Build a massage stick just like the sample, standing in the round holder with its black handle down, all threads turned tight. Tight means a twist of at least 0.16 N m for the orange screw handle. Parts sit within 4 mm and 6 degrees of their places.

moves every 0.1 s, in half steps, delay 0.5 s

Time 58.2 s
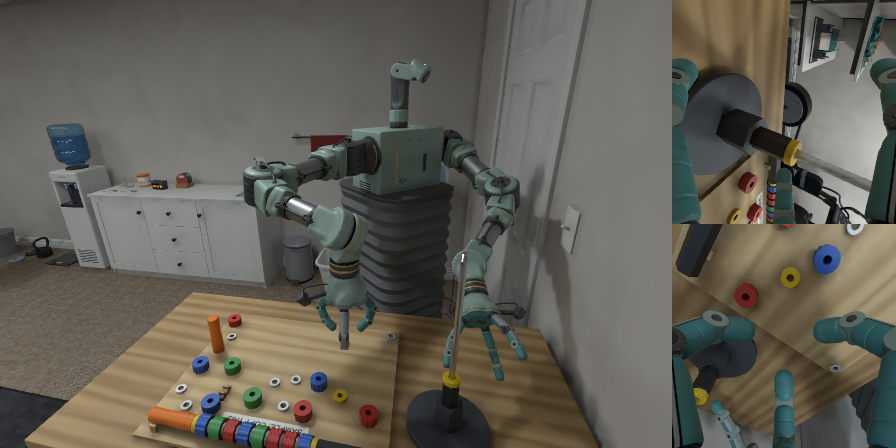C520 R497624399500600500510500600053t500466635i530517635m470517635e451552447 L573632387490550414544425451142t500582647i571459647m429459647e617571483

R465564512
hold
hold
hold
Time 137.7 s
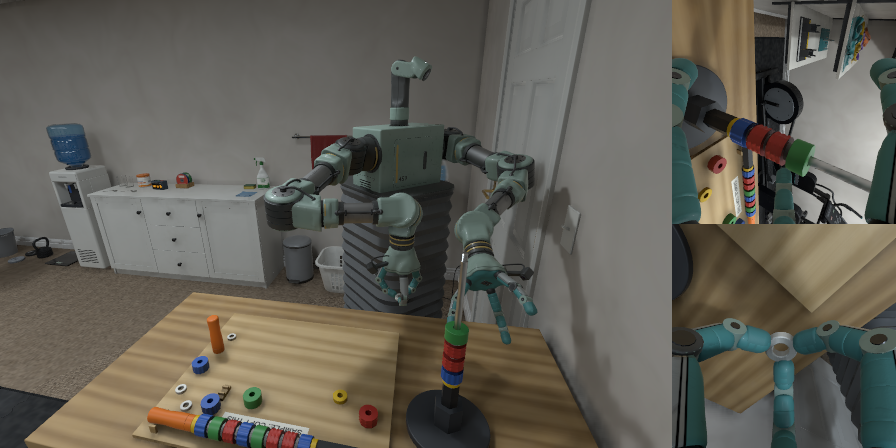C520 R537619434500600501502499600020t500479632i515508632m485508633e467559438 L573607387490550414545425451142t500582647i571459647m429459647e624556482

R525382408 L500388496
R524382407 L499394490
R524382407 L497410485
R524382407 L496432475
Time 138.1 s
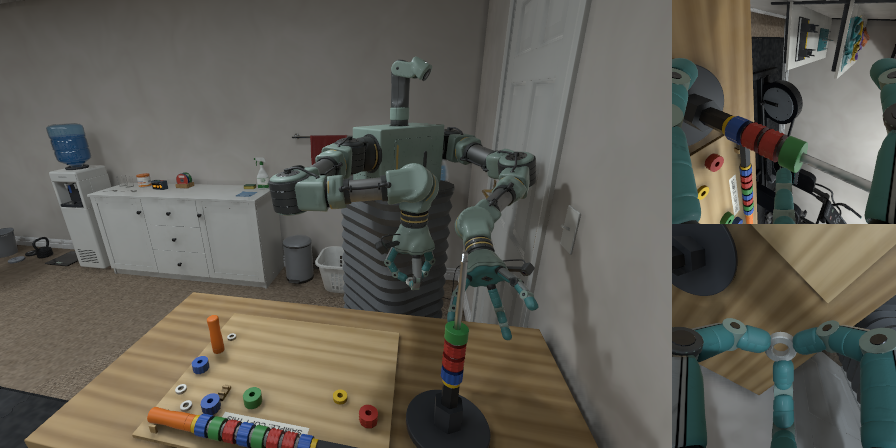C520 R541600421500600501502499600020t500479632i515508632m485508633e473548434 L573601387490550414545425451142t500582647i571459647m429459647e625550482

R525382406t500503498i497497497 L495452469
R524396403 L496468467
R524422398
R521458404
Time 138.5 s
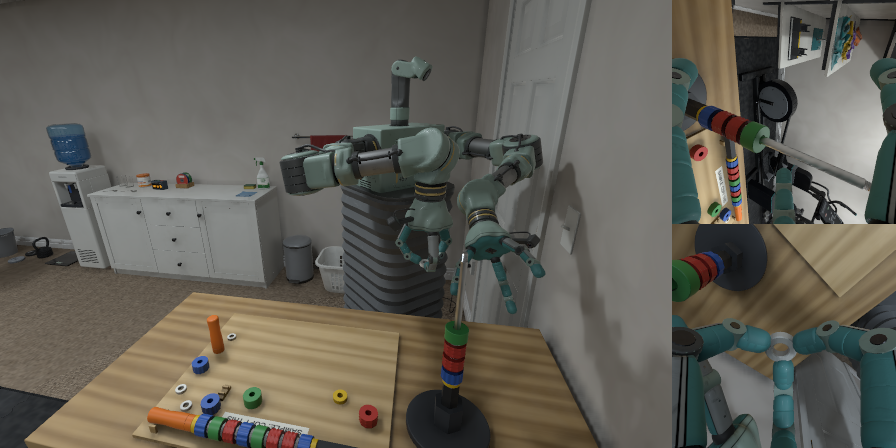C520 R545581407500600501502499600020t500479632i515508632m485508633e482536432 L573584387490550414545425451142t500582647i571459647m429459647e626538482

R518496413
R512516435
R506520457
R501514478
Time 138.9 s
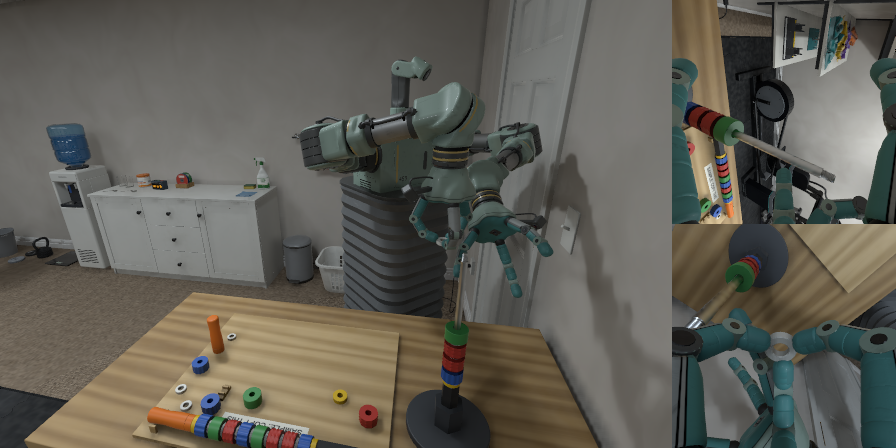C520 R549563393500600501502499600020t500479632i515508632m485508632e496522431 L573575383490550414545425451142t500582647i571459647m429459647e623534482

hold
L496502495
hold
hold
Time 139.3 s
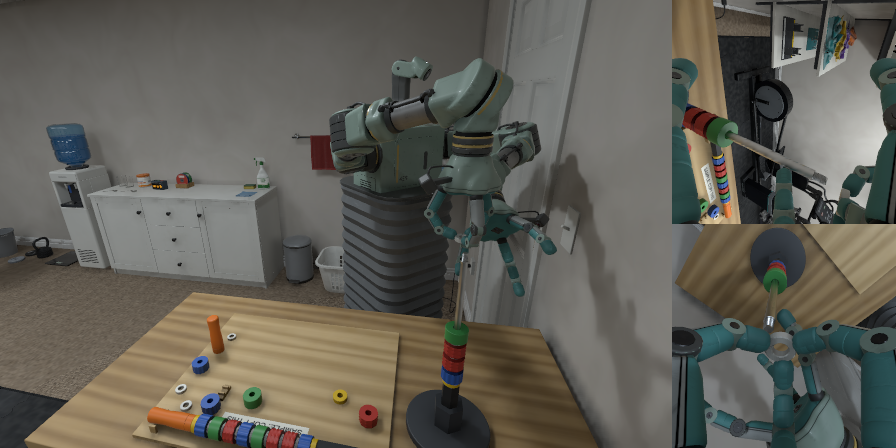C520 R552561382500600501502499600020t500479632i515508632m485508632e508521431 L573575383490550414545425451142t500582647i571459647m429459647e623534482

R500510496 L500502493
R502518497 L499502490
R502524497
R502528497 L498502492
